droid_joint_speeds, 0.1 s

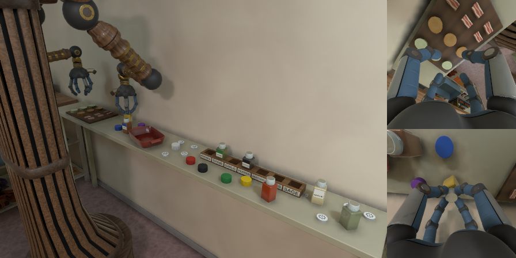R joints 8 47 -84 89 46 -93 26, 532 158 957, 0 0 -100, 63 78 0, 28, tips 0 -23 178, 24 0 179, 0 24 179, -24 0 179. L joints -75 -55 81 116 54 -97 101, 441 560 1035, 1 0 -100, 0 -100 0, 75, tips 0 47 179, 47 0 179, 0 -47 179, -47 0 179. Torso joints 574. Base. Camera -476 -1263 1531, 71 59 -39, 64 -77 1

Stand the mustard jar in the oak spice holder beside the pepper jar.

[0.00, 0.00, 0.00, 0.00, 0.00, 0.00, 0.00, 0.93, 0.000, 0.000, 0.000, 0.000, 0.000, 0.000, 0.000, 0.000, 0.000, 0.000, 0.000, 0.000, 0.00, 0.00, 0.00, 0.00, 0.00, 0.00, 0.00, 0.62, 0.000, 0.000, 0.000, 0.000, 0.000, 0.000, 0.000, 0.000, 0.000, 0.000, 0.000, 0.000, 0.000, 0.000, 0.000, 0.00]
